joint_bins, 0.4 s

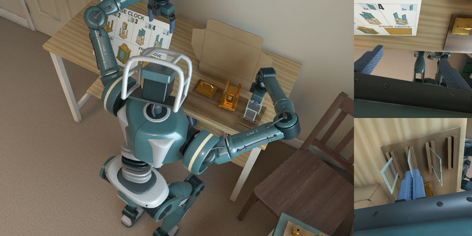R joints 120 39 -123 93 -68 75 -55, 501 -217 106, 3 1 -100, -98 -17 -3, 3. L joints -20 140 40 85 136 -101 27, 416 298 347, 0 0 -100, 0 -100 0, 110. Torso joints 263. Base. Camera -536 -485 1401, 46 32 -83, 62 -79 4

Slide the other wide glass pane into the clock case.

136 128 137 121 135 145 105 0 128 128 128 128 128 128 128 255 128 128 128 128
